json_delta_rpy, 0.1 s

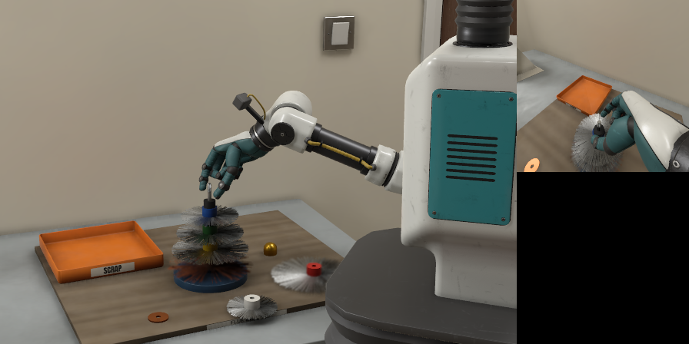R 534 -400 961, 31 43 -85, 81 -58 0, 24, tips 15 19 125, 15 74 125, 6 44 74, -10 40 66, -21 39 60. Base. Camera -97 1001 1468, 34 -89 -29, -93 -36 0

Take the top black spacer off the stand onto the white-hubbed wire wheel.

{"arm": {"position": {"x": 0.0, "y": 0.7, "z": -8.0}, "grip": 0.20, "thumb": {"thumb_x": -0.1, "thumb_y": 5.1, "thumb_z": 0.0}, "index": {"index_x": 0.1, "index_y": -4.8, "index_z": 0.0}}}
